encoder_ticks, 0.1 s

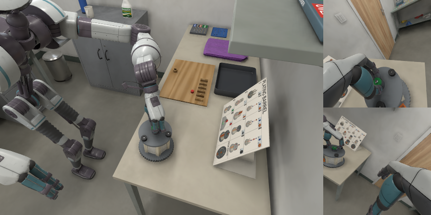R joints 26 66 36 129 72 -98 23, 515 -496 340, 0 0 -100, 100 0 0, 119, tips 21 -14 152, 30 130 154, 6 130 155. L joints 101 27 -77 100 63 -64 27, 736 -106 168, -3 -1 -100, -68 73 1, 22, tips 21 -38 153, 34 -80 154, 9 -81 154. Torso joints 444. Base. Camera 915 -585 844, -20 65 -73, 96 27 -2
2345,2797,2453,3513,2871,930,2309,119,21,-14,152,30,130,154,6,130,155,3200,2354,1174,3185,2770,1314,2350,22,21,-38,153,34,-80,154,9,-81,154,444,0,0,2048

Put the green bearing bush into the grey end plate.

2345,2797,2453,3513,2871,930,2309,119,21,-14,152,30,130,154,6,130,155,3200,2354,1174,3184,2772,1313,2349,22,21,-39,151,34,-81,154,9,-81,154,444,0,0,2048
